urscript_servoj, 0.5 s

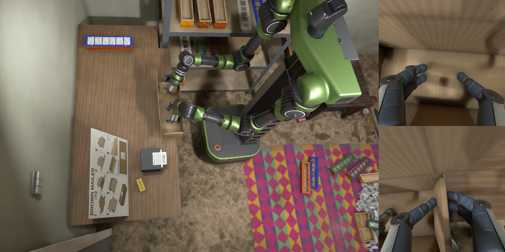R joints -1 0 106 39 -76 82, 584 -154 860, 52 -2 -85, -3 -100 0, 17, tips 0 -17 143, 12 17 145, -12 17 145. L joints -18 7 95 32 -73 95, 574 24 822, 38 4 -92, -3 -100 -5, 58, tips 0 38 146, 12 -36 146, -12 -37 146. Torso joints 628. Base. Camera 732 596 2367, -17 -30 -94, -98 13 13
servoj([-0.0174, 0.0054, 1.8461, 0.6894, -1.3350, 1.4259]) # right
rq_move(221) # right
set_thumb([0.000, -0.017, 0.143]) # right
set_index([0.012, 0.017, 0.145]) # right
set_middle([-0.012, 0.017, 0.145]) # right
servoj([-0.3066, 0.1173, 1.6532, 0.5573, -1.2705, 1.6585]) # left
rq_move(138) # left
set_thumb([0.000, 0.038, 0.146]) # left
set_index([0.012, -0.036, 0.146]) # left
set_middle([-0.012, -0.037, 0.146]) # left
set_torso([0.628])
set_base([0.000, 0.000, 0.0000])

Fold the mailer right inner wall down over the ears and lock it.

servoj([0.0025, 0.0062, 1.7796, 0.7118, -1.2936, 1.3615]) # right
rq_move(253) # right
set_thumb([0.000, -0.007, 0.140]) # right
set_index([0.012, 0.008, 0.143]) # right
set_middle([-0.012, 0.009, 0.143]) # right
servoj([-0.3097, 0.1248, 1.6158, 0.5556, -1.2535, 1.6508]) # left
rq_move(131) # left
set_thumb([0.000, 0.043, 0.146]) # left
set_index([0.012, -0.037, 0.146]) # left
set_middle([-0.012, -0.033, 0.147]) # left
set_torso([0.627])
set_base([0.000, 0.000, 0.0002])
